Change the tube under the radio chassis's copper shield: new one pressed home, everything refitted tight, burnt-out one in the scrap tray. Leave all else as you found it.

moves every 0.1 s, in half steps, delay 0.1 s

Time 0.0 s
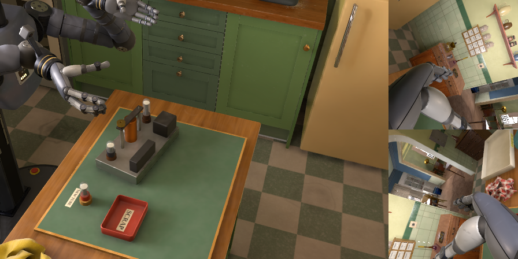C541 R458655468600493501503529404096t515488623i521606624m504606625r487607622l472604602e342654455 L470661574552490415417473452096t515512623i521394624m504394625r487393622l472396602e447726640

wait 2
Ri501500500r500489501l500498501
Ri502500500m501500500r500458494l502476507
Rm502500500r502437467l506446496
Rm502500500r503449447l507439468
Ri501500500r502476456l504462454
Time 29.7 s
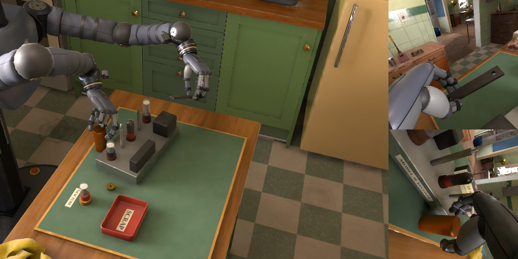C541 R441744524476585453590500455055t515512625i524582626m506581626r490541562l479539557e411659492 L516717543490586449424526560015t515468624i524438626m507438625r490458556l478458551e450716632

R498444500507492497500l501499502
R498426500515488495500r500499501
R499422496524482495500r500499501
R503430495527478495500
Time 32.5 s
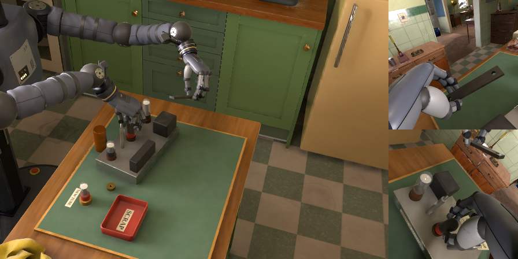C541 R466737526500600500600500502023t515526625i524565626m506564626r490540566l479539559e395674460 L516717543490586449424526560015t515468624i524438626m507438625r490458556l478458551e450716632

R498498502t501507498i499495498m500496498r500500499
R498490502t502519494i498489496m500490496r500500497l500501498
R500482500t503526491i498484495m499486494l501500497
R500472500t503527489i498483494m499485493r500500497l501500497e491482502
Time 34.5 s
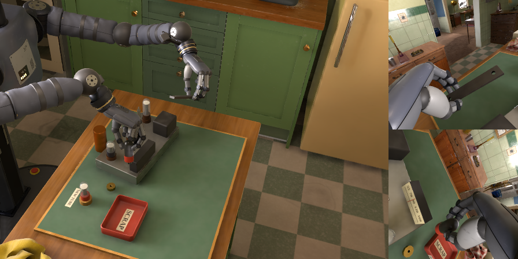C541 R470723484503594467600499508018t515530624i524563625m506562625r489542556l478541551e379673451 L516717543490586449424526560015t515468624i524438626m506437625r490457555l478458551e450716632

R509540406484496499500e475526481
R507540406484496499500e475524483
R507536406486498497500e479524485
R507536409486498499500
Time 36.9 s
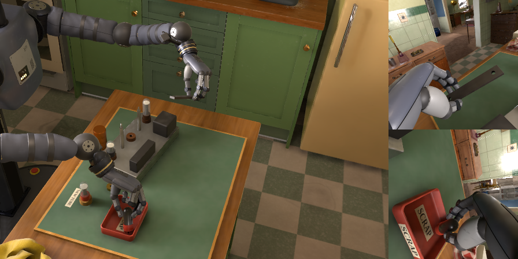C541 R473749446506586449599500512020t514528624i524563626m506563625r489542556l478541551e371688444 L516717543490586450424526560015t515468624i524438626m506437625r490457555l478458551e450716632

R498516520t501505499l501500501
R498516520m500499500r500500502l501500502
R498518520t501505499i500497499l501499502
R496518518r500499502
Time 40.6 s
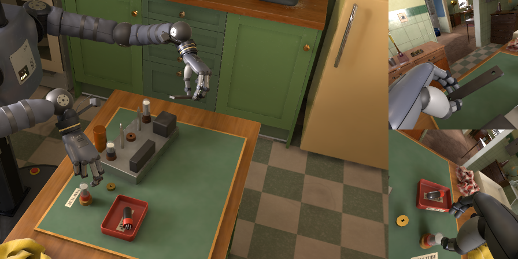C541 R442733466497599488568493427048t514515625i524578626m506578626r490540566l479539559e362686442 L516717543489586449424526560015t515468624i524438626m506437625r490457555l478458551e450716632

R465504511515532495500
R478516506511528494500
R489522502509522496500 Lt501484495
R496516501
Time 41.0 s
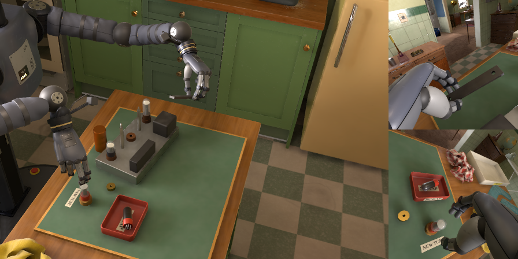C541 R436734468500600498552498414048t514515625i524578626m506578626r490540566l479539559e359687441 L516717543490586449424526560015t515468624i524438626m506437625r490457555l478458551e450716632

hold
R500500502500500500500
hold
hold
R508510493t501505500i500495500m500495500
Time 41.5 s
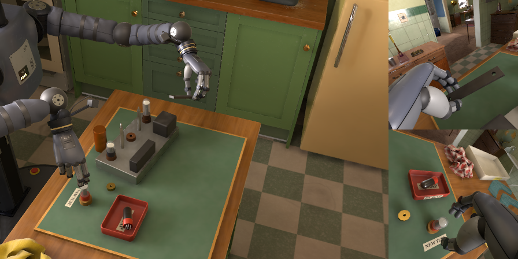C541 R436736468500600500547500412048t514515625i524578626m506578626r490540566l479539559e359688441 L516717543490586449424526560015t514468624i524438626m506437625r490457555l478458551e450716632

R515520487t501506500i500494500m500494500
R513532488i500494500
R508538491t500505500i500494500m500494500
R503538496t500505500i500494500m500494500e504502501
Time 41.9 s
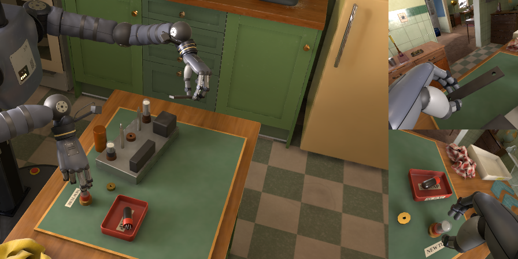C541 R438740466500600500547500412037t515520625i524572626m506573626r490540566l479539559e360689441 L516717543490586450424526560015t514468624i524438626m506437625r490457555l478458551e450716632

R500530500t500505500i500494500m500494500
R500516500t500506500i500494500m500494500
R500506500t500506500i500494500m500494500
Rt500506500i500493500m500494500
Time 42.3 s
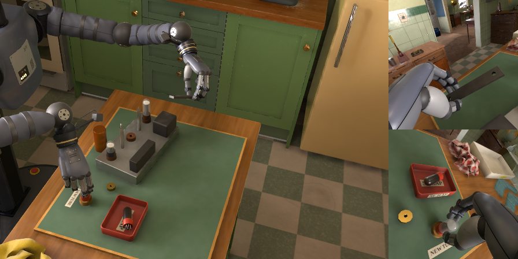C541 R439747466500600500548500412023t515527625i524564626m506565626r490540566l479539559e361689441 L516717543490586449424526560015t514468624i524438626m506437625r490457555l478458551e450716632

Rt500505499i500497499m500498499
Rt501514496i499494498m500495497r500500498l500501498
Rt502523492i498491496m499491495r500500497l501500497
Rt502524491i498488496m499489495l501500497
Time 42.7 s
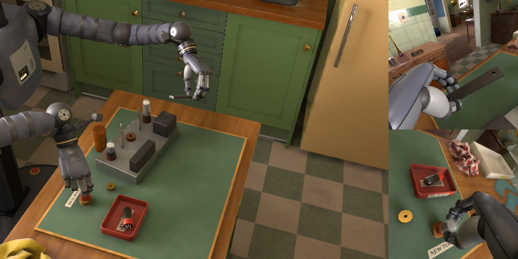C541 R439747466500600500547500412020t515528625i524563626m506563626r490540566l479539559e361689441 L516717543490586449424526560015t514468624i524438626m506437625r490457555l478458551e450716632

Rt502524491i498486495m499488495r500500497l501500497
R500492502t502523492r500500497 Lt503484495
R500478502l500500498
R502462502500496500500r500500497l500500498
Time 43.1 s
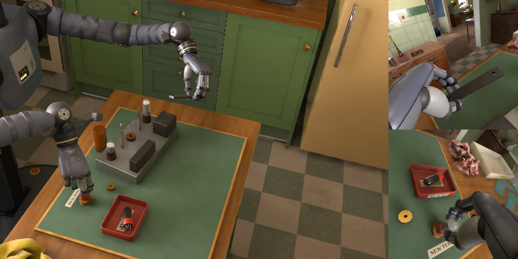C541 R439746466500600500547500412018t515530624i525562626m505563625r490540561l479539555e361689441 L516717543490586450424526560015t514468624i524438626m506437625r490457555l478458551e450716632

R505450507500490500500
R511444527500482500500r500501497l500501498
R524444554500476500500
R534444574500474500500
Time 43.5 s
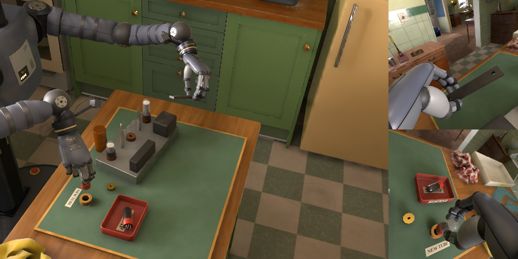C541 R440735470500600500556500417018t515530624i525562626m505563625r490540558l479540553e361687441 L516717543490586450424526560015t515468624i524438626m506437625r490457555l478458551e450716632

R538442581500472500500r500501498l500501499e548450524
R538442583500470500500
R536442583500470500500
R536442583502472500500r499502499l500501499
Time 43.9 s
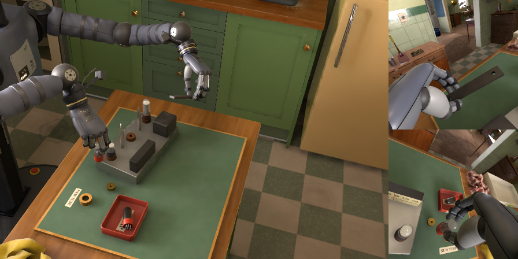C541 R448723487500600500572500431018t515530624i525562626m505563625r490541556l478541552e371677447 L516717543490586450424526560015t515468624i524438626m506437625r490457555l478458551e450716632

R538442581502472500500
R538442581500470500500e544456542
R538440583500470500500
R536444583500470498500
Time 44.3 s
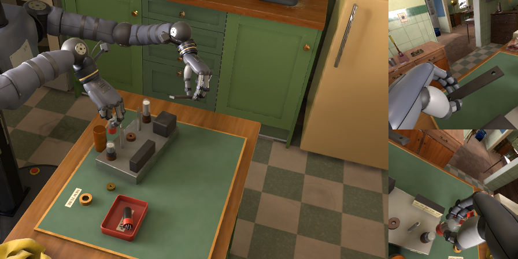C541 R457710505499600500585500448018t515530624i525562626m505563625r490543556l478542551e382668455 L516717543490586450424526560015t515468624i524438626m506437625r490457555l478458551e450716632

R536454583500468498500
R534478572500466500500
R529512559502464500500
R518550541502464500500
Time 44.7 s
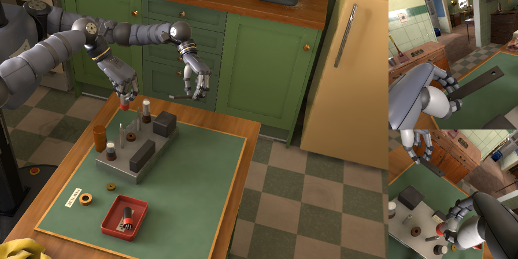C541 R464703522500600499595500470018t515530624i525562626m505563625r490543556l478542551e391662464 L516717543490586449424526560015t515468624i524438626m506437625r490457555l478458551e450715632

R508582518502466498500e506538481
R503598505500470498500
R500600500500474498500
R498584500500480500500
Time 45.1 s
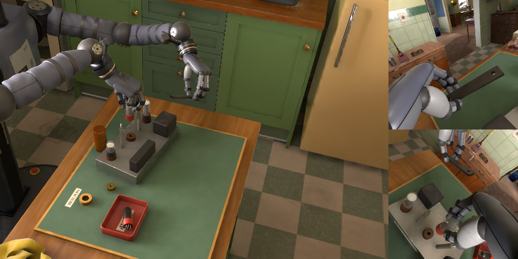C541 R466720526500600500600500494018t515530624i525562625m505563625r490543556l478542551e394670462 L516717543490586450424526560015t515468624i524438626m506437625r490457555l478458551e450716632

R498560500500488500500
R498534500500494500500i496486495m501488495
hold
R500500500
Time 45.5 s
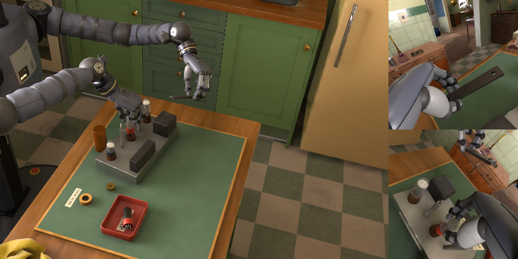C541 R466732526500600500600500503018t515529624i524562626m506563625r490543556l478542551e395677459 L516717543490586449424526560015t515468624i524438626m506437625r490457555l478458551e450716632

hold
L500500500
R500502500502500498500t503529489i497483494m499486494
R500506500504500499500t503531488i497482493m499485493
R500510500504500499500
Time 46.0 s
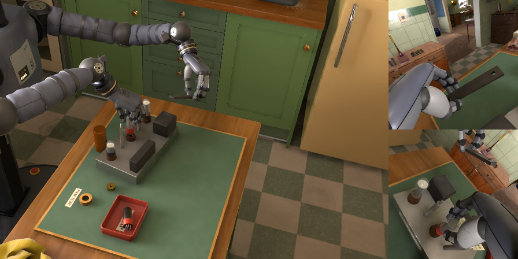C541 R466732526500600500600500503018t515529624i523562626m507563625r490543556l478542551e395677459 L516717543490586449424526560015t515468624i524438626m506437625r490457555l478458551e450716632

R500512500
R500512500
R500512500
R500514500
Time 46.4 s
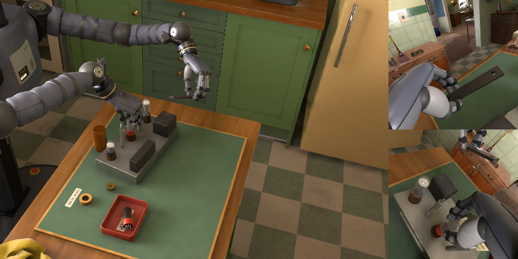C541 R466734526501600502600499503018t515529624i523562626m506563625r490543556l478542551e395679458 L516717543490586450424526560015t515468624i524438626m506437625r490457555l478458551e450716632

R498514500
R500514500
R500514500
R500518500
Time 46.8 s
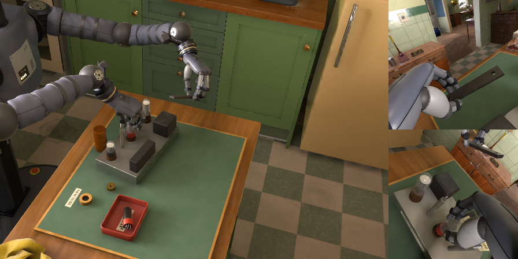C541 R466737526501600502600499503018t515529624i523562625m506562625r490543556l478542551e395680458 L516717543490586449424526560015t515468624i524438626m506437625r490457555l478458551e450716632

R500524500
R500526498
R500526498t504532487i498484494m499485494
R500528498
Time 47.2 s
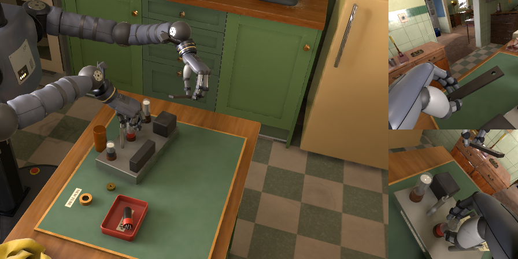C541 R466737526502600502600498503018t515529624i523562625m506562625r490543556l478542551e395681458 L515716543490586449424526560015t515468624i524438626m506437625r490457555l478458551e450716632

hold
hold
R500514498 Lt503484495i498511497
R500502498
R502498500
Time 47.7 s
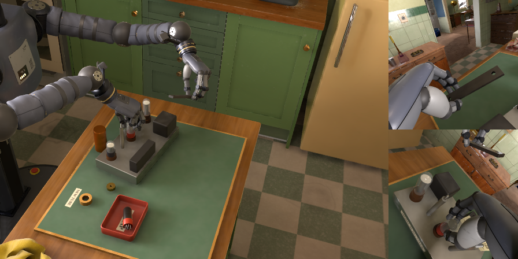C541 R466737526502600502600498503017t515530624i524562625m505562625r490543556l478542551e395681458 L515717543490586449424526560015t515468624i524438626m506437625r490457555l478458551e450716632

R500494500
R500494500
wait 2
Rt501517495i499492498m500492497
Rt500500499i500499500m500499500
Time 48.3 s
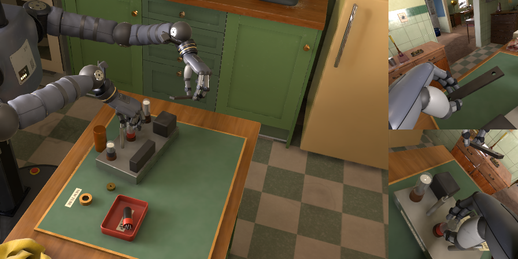C541 R466737526501600502600499503018t515529624i524562625m505562625r490543556l478542551e395681458 L516717543490586449424526560015t515468624i524438626m506437625r490457555l478458551e450716632

Rt500499500i500501500m500501500
Rt500498500i499503500m500503500
Rt500498500i500504500m500504500
Rt500494500i500508500m500508500r500499502l500499501
Rt500486500i500515500m500515500r501497503l501497503
